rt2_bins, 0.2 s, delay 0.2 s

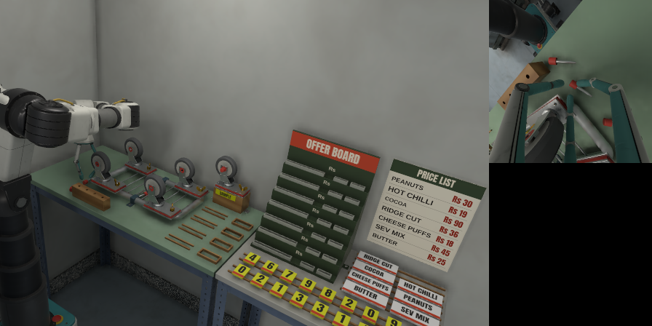R 432 149 43, -19 -20 -96, 92 31 -24, 31, tips 0 -22 200, 18 11 200, -20 10 200. Base. Camera -636 -1120 981, 81 39 -45, 49 -86 13

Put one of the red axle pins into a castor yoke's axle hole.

0 128 127 120 130 127 132 210 128 128 128 128 128 128 128 128 128 128 128 128
